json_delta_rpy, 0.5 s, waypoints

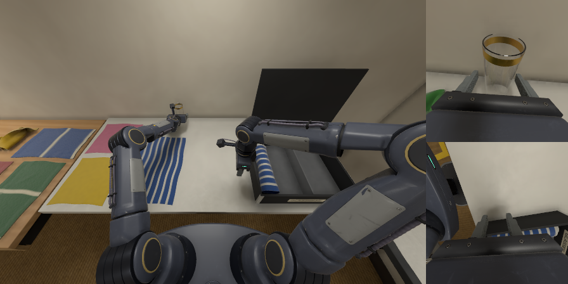R 363 -110 161, -1 1 -100, 100 -10 -1, 41. L 842 228 67, 91 0 -42, 0 -100 0, 84. Base. Head 0 49. Camera 52 0 687, 66 0 -75, 0 -100 0

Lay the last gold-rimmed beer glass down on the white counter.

{"right": {"position": {"x": -5.6, "y": 11.1, "z": 0.7}, "rotation": {"roll": -0.4, "pitch": -0.5, "yaw": 5.7}}, "left": {"position": {"x": -0.1, "y": 0.0, "z": 0.2}}, "base": {"forward": 0.0, "left": 0.1, "turn_left": 0.0}, "head": {"pan": -0.2, "tilt": 0.0}}
